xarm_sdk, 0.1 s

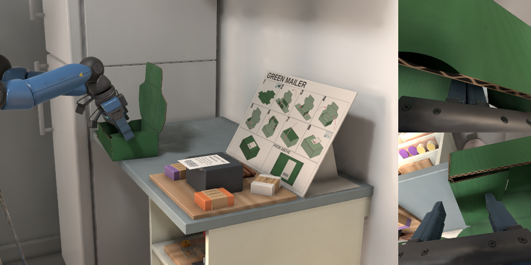R 506 -96 928, 43 -4 -90, 8 100 0, 68. L 570 93 861, 51 14 -85, -23 97 2, 6. Base. Camera 59 -1571 1350, 41 87 -27, 90 -43 0
right.set_servo_cartesian([506.2, -96.1, 928.3, -180.0, 25.6, 175.3])
right.set_gripper_position(619)
left.set_servo_cartesian([569.6, 93.2, 860.8, 178.6, 31.6, -167.7])
left.set_gripper_position(57)
base.move(0.0, 0.0, 0.0)

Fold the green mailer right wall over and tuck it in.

right.set_servo_cartesian([524.8, -92.8, 901.4, -180.2, 26.0, 175.2])
right.set_gripper_position(473)
left.set_servo_cartesian([572.1, 95.2, 847.2, 180.3, 32.2, -166.9])
left.set_gripper_position(0)
base.move(-0.1, 0.0, 0.0)
